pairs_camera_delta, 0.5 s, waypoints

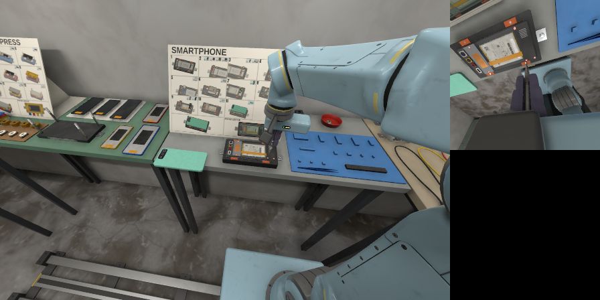R 131 -27 476, 1 69 72, 97 18 -18, 7. Base. Head 8 46. Camera 426, 0 -70 -72

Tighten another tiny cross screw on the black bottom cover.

position x=+1 y=+3 z=-2 rotation rx=-0.1 ry=-38.9 rz=-40.2 grip=-6 | base forward=+0 left=+0 turn_left=+0.0
